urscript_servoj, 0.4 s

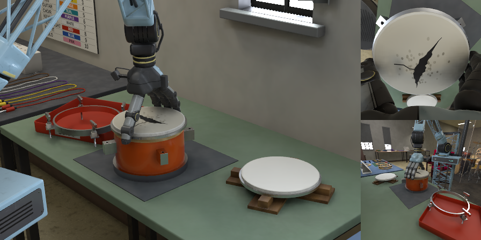R joints 28 38 37 108 -33 43 23, 699 0 925, 2 0 -100, 100 7 2, 152, tips 0 -115 160, 30 112 164, 0 116 161, -30 112 163. Torso joints 496. Camera -557 -877 1555, 79 49 -37, 52 -86 -3
servoj([0.4901, 0.6718, 0.6444, 1.8830, -0.5790, 0.7541, 0.4056])
rq_move(0)
set_thumb([0.000, -0.115, 0.160])
set_index([0.030, 0.112, 0.164])
set_middle([0.000, 0.116, 0.161])
set_ring([-0.030, 0.112, 0.163])
set_torso([0.496])

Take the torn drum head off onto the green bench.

servoj([0.5047, 0.6422, 0.6645, 1.8742, -0.5490, 0.7890, 0.3825])
set_thumb([0.000, -0.097, 0.171])
set_index([0.030, 0.104, 0.168])
set_middle([0.000, 0.104, 0.169])
set_ring([-0.030, 0.103, 0.168])
